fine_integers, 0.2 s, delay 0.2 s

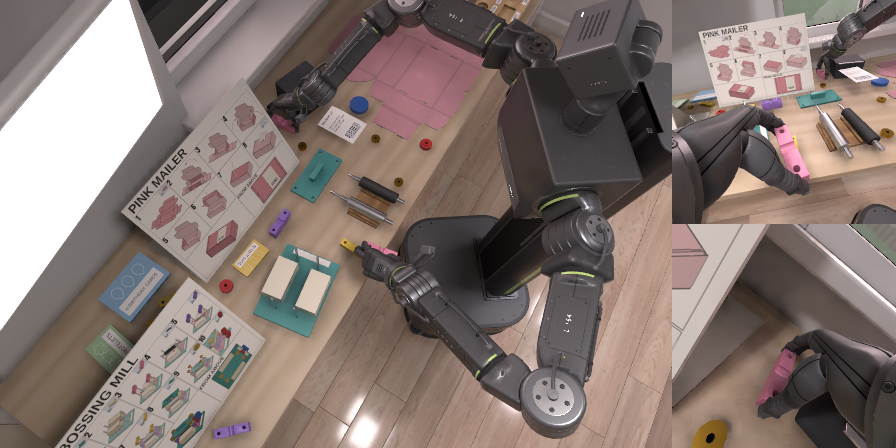R 632 -305 29, 8 13 -99, 84 -55 0, 72, tips 13 -3 105, 20 81 105, 6 81 105, -8 34 49, -18 33 44. L 411 137 131, -21 -48 -85, -91 41 0, 72, tips 11 3 105, 20 -81 106, 6 -82 105, -9 -36 47, -18 -35 43. Base. Camera 562 492 1178, -5 -38 -92, -100 7 2
63176,-30485,2900,-26935,-14580,-2004,7150,1264,-283,10492,1975,8119,10517,560,8134,10502,-827,3381,4888,-1795,3341,4424,41114,13743,13115,14411,-22228,4069,7152,1148,255,10475,2027,-8149,10574,558,-8165,10522,-877,-3620,4681,-1843,-3533,4275,0,0,0

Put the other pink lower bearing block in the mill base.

60238,-31261,10592,-24763,-17850,-1863,5669,1274,1783,10610,1893,6932,10671,551,6889,10420,-833,3433,4801,-1794,3432,4350,41084,13757,13145,14412,-22230,4075,5613,1322,-1771,10580,1957,-6883,10723,528,-7016,10499,-909,-3565,4658,-1806,-3533,4266,11,-3,0
